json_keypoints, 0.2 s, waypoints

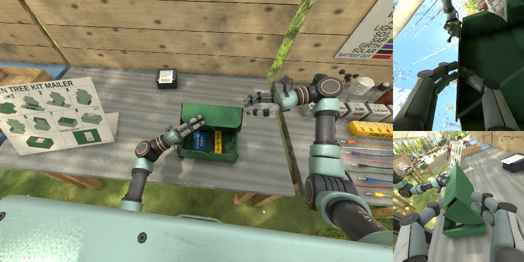R 531 -139 238, -10 94 -32, 96 0 -29, 49, tips 0 -34 145, 12 32 146, -12 32 146. L 475 37 200, 48 -80 35, 59 0 -80, 0, tips 0 7 145, 12 -7 146, -12 -7 147. Base. Head 7 56. Camera 123 7 660, 55 7 -83, 12 -99 0
{"right": {"points": [542.6, -251.6, 276.9, 497.6, -138.7, 248.4, 563.6, -138.6, 228.2], "thumb": [0.0, -34.0, 145.2], "index": [11.5, 32.1, 146.3], "middle": [-11.5, 32.2, 146.5]}, "left": {"points": [417.3, 133.5, 158.0, 480.7, 36.9, 192.0, 468.9, 36.9, 208.1], "thumb": [0.0, 7.1, 144.7], "index": [11.5, -7.5, 145.8], "middle": [-11.5, -6.8, 147.3]}, "base": [0.0, 0.0, 0.000], "head": [0.120, 0.980]}

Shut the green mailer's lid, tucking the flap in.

{"right": {"points": [538.6, -221.1, 261.1, 492.8, -108.6, 232.2, 559.1, -108.1, 212.1], "index": [11.5, 32.5, 146.4], "middle": [-11.5, 32.5, 146.5]}, "left": {"points": [418.2, 134.2, 156.1, 481.7, 37.4, 189.2, 470.0, 37.3, 205.4], "thumb": [0.0, -11.5, 133.8], "index": [11.5, 7.5, 138.8], "middle": [-11.5, 12.6, 137.9]}, "base": [0.3, 0.4, 0.000], "head": [0.118, 0.980]}
